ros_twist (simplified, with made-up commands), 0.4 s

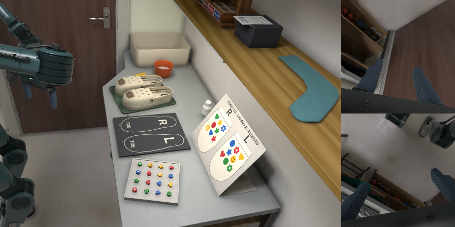R 286 -60 198, 0 0 -100, -64 76 0, 110. L 334 450 119, 43 27 -86, -52 86 1, 52. Base. Camera 296 -1038 868, 39 69 -61, 90 -42 10

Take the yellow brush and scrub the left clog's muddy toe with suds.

right_twist: {linear: {x: 0.000, y: 0.000, z: 0.000}, angular: {x: 0.00, y: 0.00, z: 0.00}}
right_gripper: {position: 0.110}
left_twist: {linear: {x: 0.000, y: 0.000, z: 0.000}, angular: {x: 0.00, y: 0.00, z: 0.00}}
left_gripper: {position: 0.052}
cmd_vel: {linear: {x: 0.104, y: 0.035}, angular: {z: -0.154}}
